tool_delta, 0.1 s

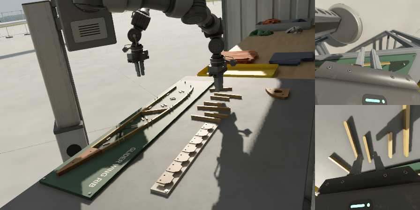R 241 441 1264, 0 100 0, -57 0 -82, 32. L -140 371 1458, 0 100 -1, 75 0 66, 17. Base. Camera 498, -5 36 93, 99 13 0

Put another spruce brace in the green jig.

R500500502500500501500 L500500500 B500500500
